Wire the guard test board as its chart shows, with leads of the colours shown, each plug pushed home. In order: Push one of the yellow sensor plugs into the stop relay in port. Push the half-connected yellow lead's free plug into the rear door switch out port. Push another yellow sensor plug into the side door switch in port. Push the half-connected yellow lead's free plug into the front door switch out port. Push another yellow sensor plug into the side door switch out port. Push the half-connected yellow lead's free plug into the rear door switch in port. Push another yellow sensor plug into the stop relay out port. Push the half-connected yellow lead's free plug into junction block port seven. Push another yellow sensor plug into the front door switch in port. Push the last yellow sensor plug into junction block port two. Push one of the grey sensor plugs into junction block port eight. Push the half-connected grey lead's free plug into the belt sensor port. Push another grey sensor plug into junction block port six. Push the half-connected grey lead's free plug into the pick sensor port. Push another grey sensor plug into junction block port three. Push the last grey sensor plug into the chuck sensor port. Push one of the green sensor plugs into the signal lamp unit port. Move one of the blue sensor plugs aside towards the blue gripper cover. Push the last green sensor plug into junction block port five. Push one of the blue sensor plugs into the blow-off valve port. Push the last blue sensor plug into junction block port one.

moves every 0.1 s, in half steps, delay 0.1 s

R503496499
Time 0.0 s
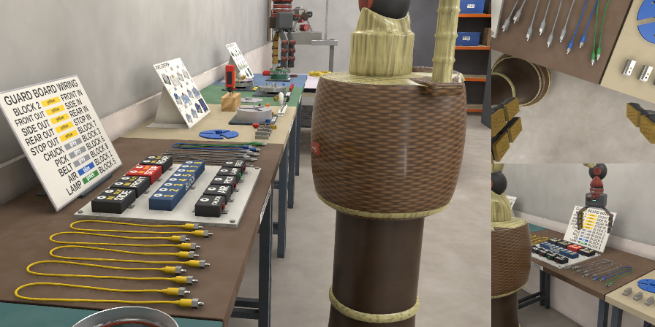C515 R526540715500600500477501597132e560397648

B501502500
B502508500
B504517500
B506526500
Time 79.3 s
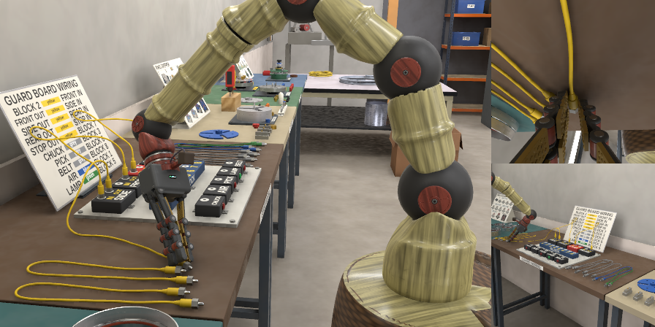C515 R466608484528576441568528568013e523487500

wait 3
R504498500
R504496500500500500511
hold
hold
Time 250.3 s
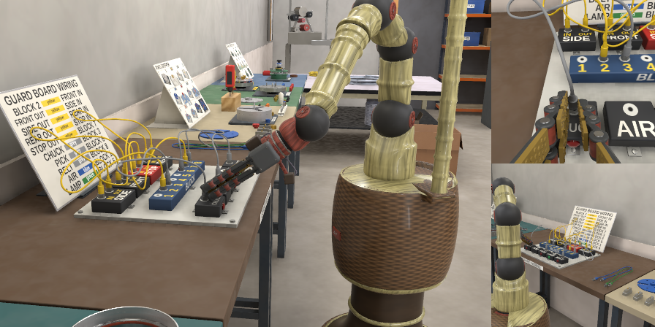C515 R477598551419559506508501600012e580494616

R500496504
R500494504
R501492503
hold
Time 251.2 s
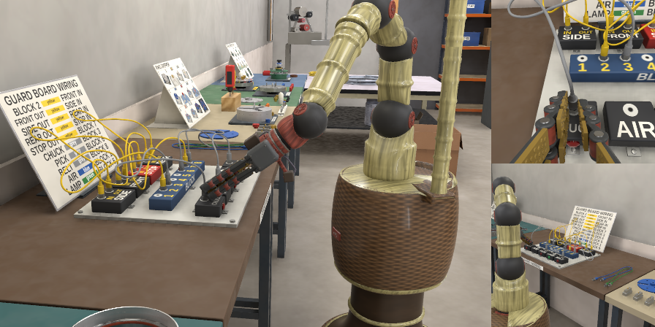C515 R477598551421561506508501600013e580493617

R503496504
hold
R508494502
R515484501
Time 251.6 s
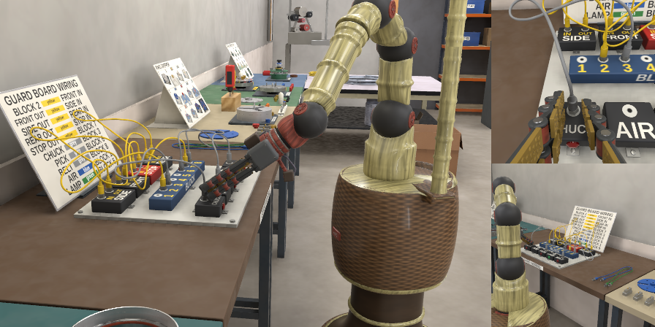C515 R477597551420560506508501600023e580493618

R525470500
R534460500
R537442500500498496500
R536416501501498489500
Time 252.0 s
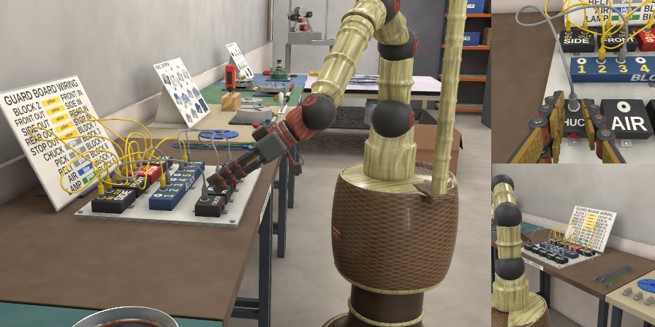C515 R482591551420560506508501600023e583490620

R529400514500498484500
R521406537499498477500
R514428567500496475500
R508458593499496472500
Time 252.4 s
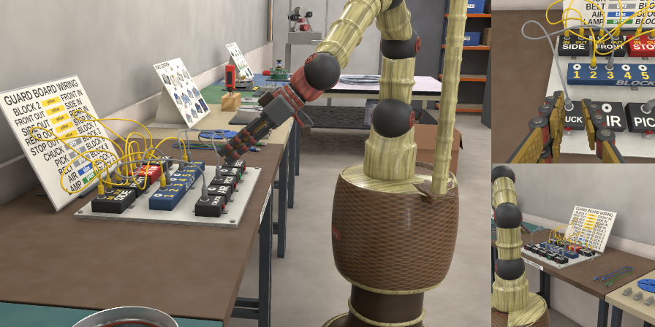C515 R487574555428569504505500600023e589481630

R507484609499496472500
R503496611501496473500
R502502608500496475500
R502504604500496475500
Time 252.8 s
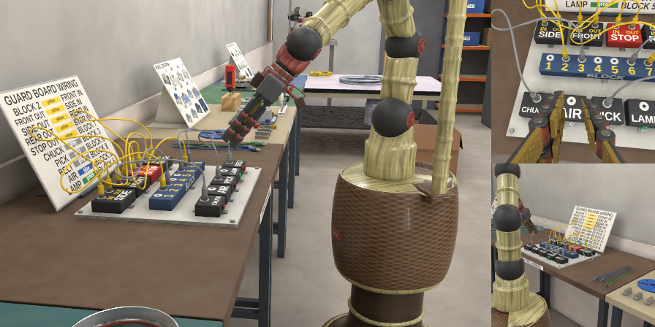C515 R488571576442581501502500600023e595473644

R502504599499496477500
R504504596501496478500
R503504595501496478500
R502504597501496478500
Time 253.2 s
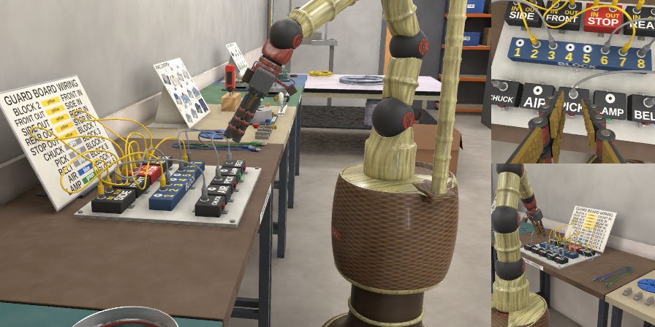C515 R489572596456590499498501600023e598470653

R502504599499496477500
R504506605500496475500
R502504608500494475500
R502506613500494475500
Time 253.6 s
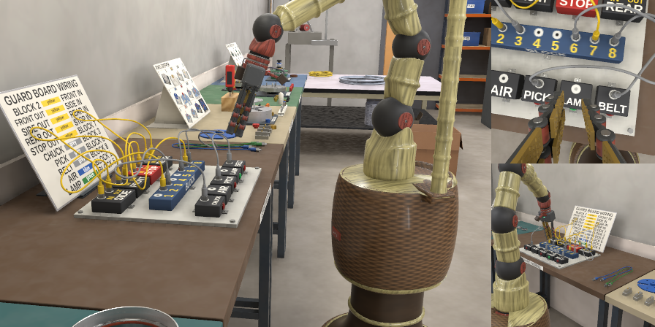C515 R489574616472596496495503600023e599469657

R501506615500494475500
R503508616501496473500
R503508616499496472500
R503510616499494472500
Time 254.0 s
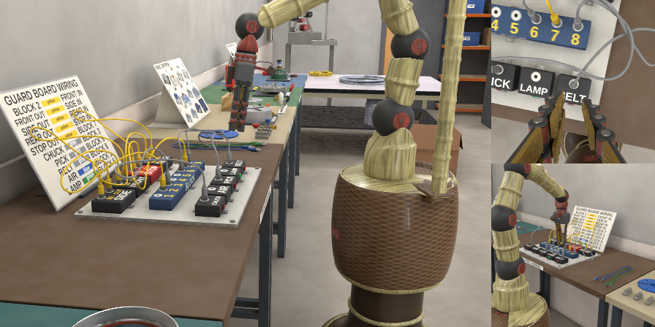C515 R489576639490599494491506599023e594469659

R502508617498494474500
R503510618500494475500
R502508617501494473500
R503510616501494473500
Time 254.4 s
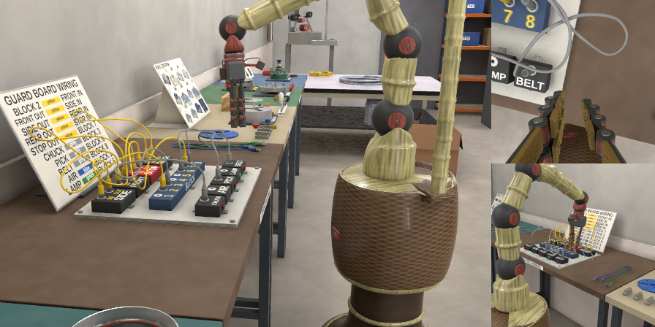C515 R490578662508599491488510599023e584470663

R503512616499494472500
R504512617499494472500
R504510617499494472500
R504510614498494474500
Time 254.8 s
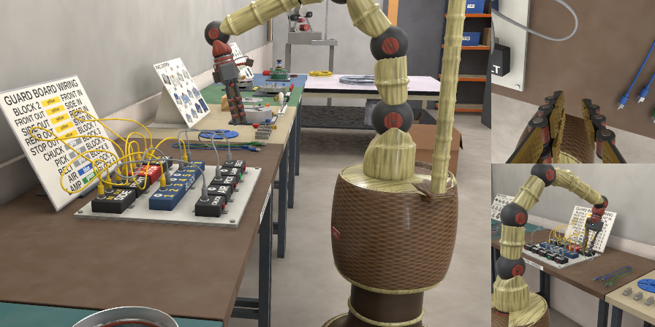C515 R490580685528595489486516598023e569475671

R504512614498494474500
R504512614499494472500
R505512615499494472500
R504512614498494474500
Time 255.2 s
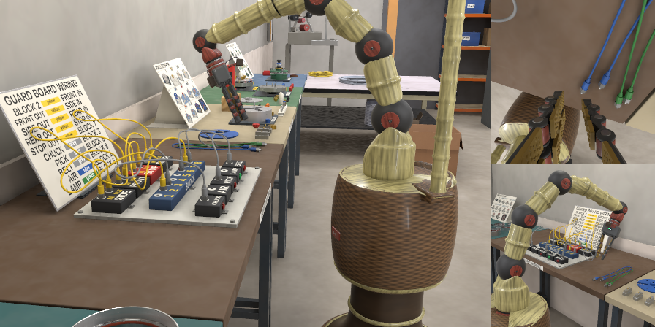C515 R490583709545588487486522597023e554484682

R506524606498494474500
R507542595498494474500
R508556568500494479500
R505558532502496488500
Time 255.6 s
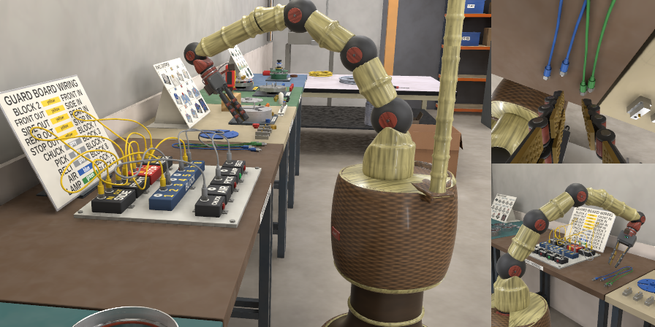C515 R491589730560578486487528595023e541497695

R504540505504498493500
R505518496
hold
R503498499
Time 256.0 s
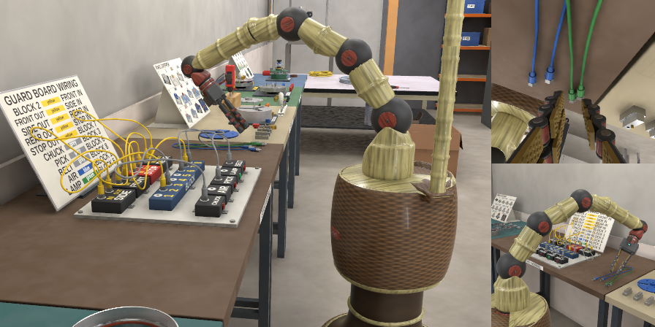C515 R491597732564576487487528595023e535504699

hold
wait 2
R503496495
hold
hold
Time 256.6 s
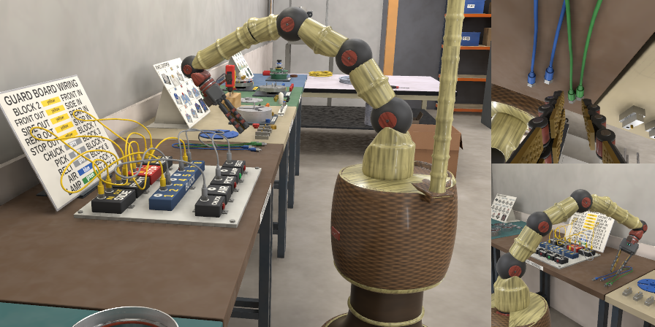C515 R491597731564576487487527595023e535504699

hold
R519502499
R538504501499502502500
R558506502
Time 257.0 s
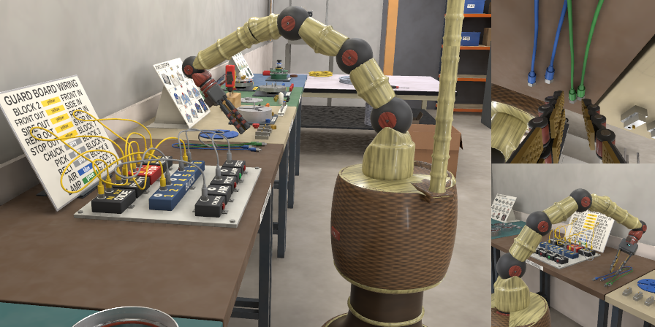C515 R493598731564576487487527595024e536503698

R569508504500504500500
R572514501
R566518500500502500500
R548524496500502500500
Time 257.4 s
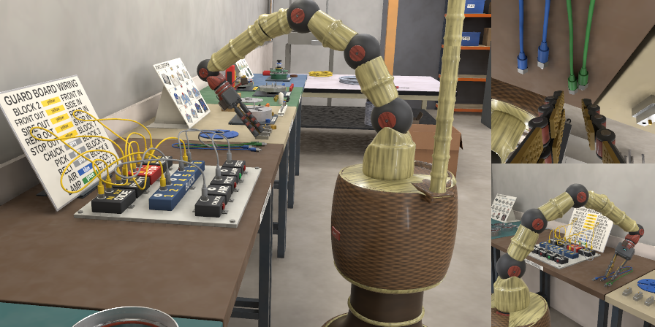C515 R507600732564576486489528595023e544497698

R527530492500502500500
R512528491
R505520491
R503510490
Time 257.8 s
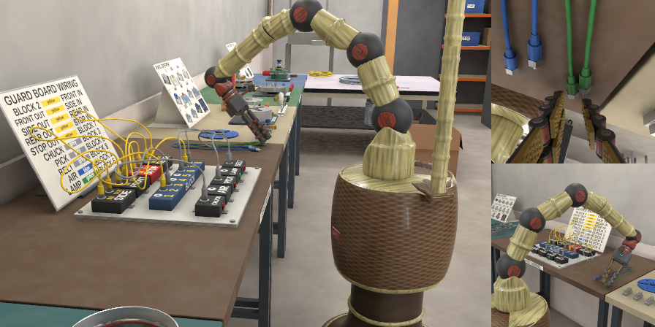C515 R512607731564576485490528595023e546497699

R502504488
R502500483
R502498480
R495496479
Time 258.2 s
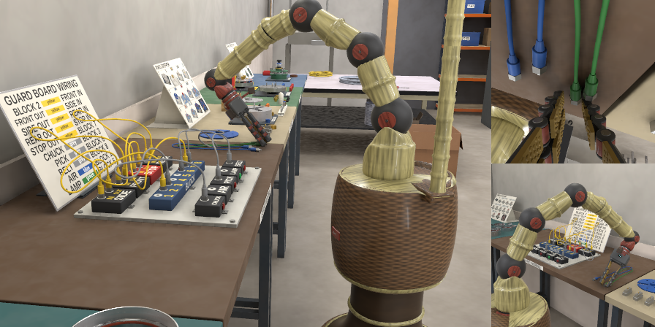C515 R512608728563576485489528595023e545497698

R489496483
R483496489
R481498494
R481498497
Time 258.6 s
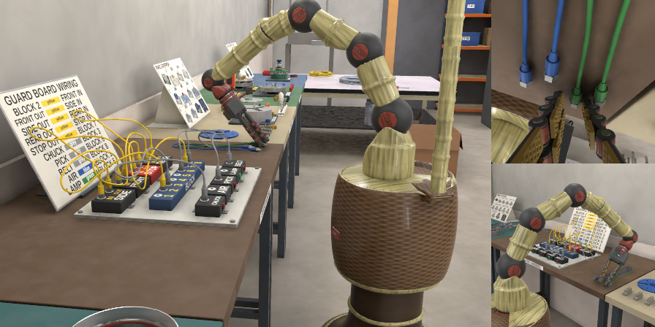C515 R509608725563576485490528595023e544497696

R484496496
R490496497
hold
hold
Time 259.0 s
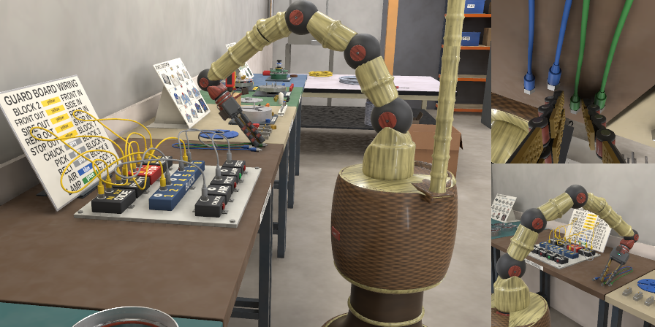C515 R506608725564576485490528595023e542499696

hold
hold
hold
hold
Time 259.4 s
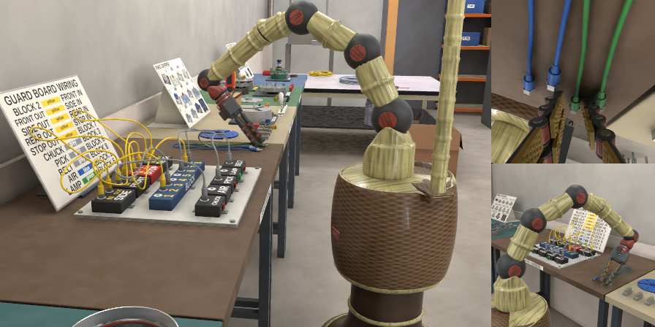C515 R506608725563576485490528595023e542499696

hold
hold
hold
hold
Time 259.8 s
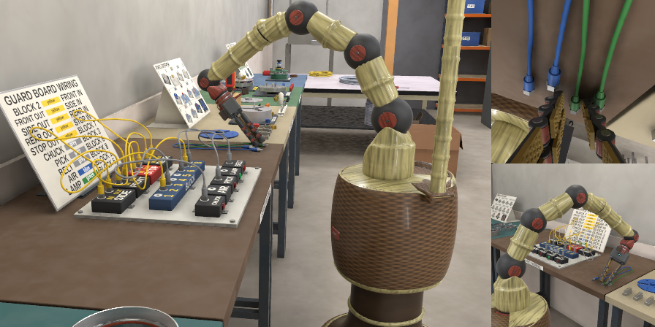C515 R506608725563576485490528595023e542499696

hold
hold
R505496498
hold
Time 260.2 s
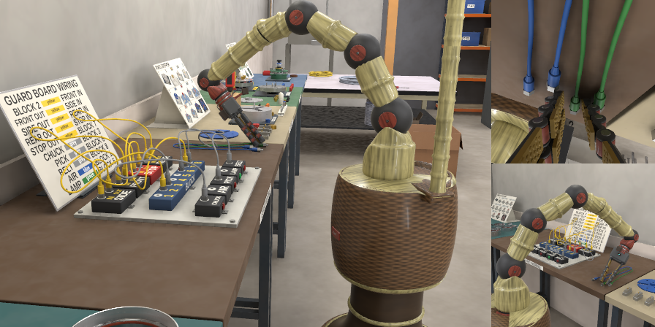C515 R506608725563576485490528595024e542499696

R505500498
R503502499
R503502499500502500476
hold
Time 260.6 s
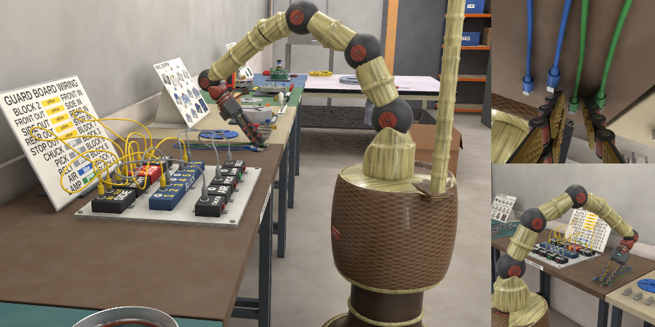C515 R506608725563576485490528596023e542498696

R504502497500500500500
hold
hold
R503500499
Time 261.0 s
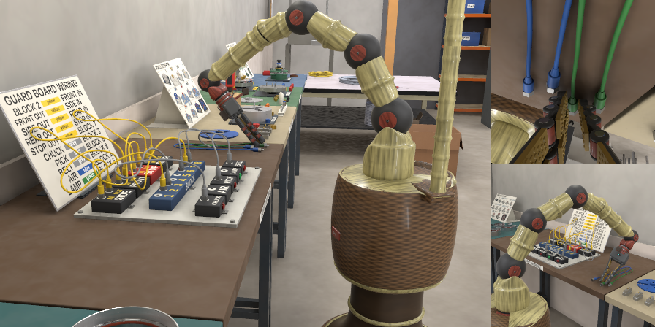C515 R506608725564576485490528596013e542499696

hold
hold
hold
hold
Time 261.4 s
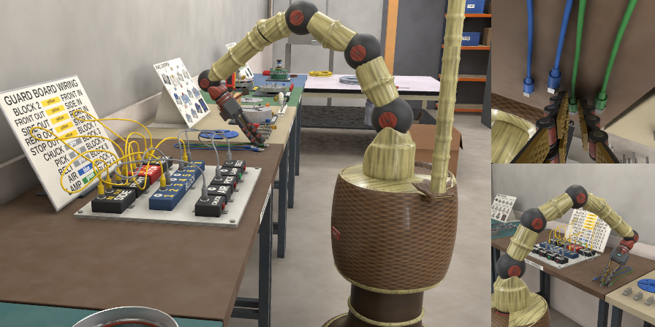C515 R506608725564576484490528595012e542499697

hold
R502498501
R502496501502500501512
hold
hold
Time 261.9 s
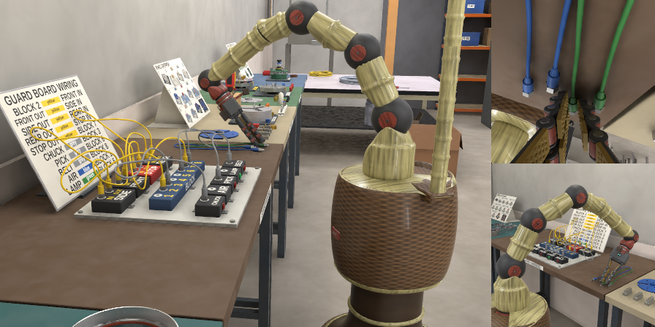C515 R506608725563576485490528595012e542499697

hold
hold
hold
hold
